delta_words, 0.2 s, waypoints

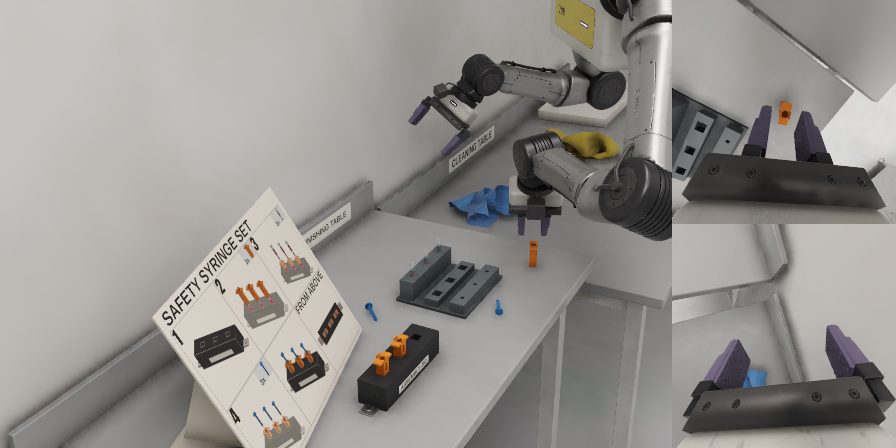R 181 686 1880, -66 74 -7, -64 -52 56, 94. L 340 748 1523, 5 95 31, 99 1 -16, 31. Base. Camera 837, -2 43 90, 100 5 0

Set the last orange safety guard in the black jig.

R right 0 L right 4 down 6 away 4 cw 3 B500500500
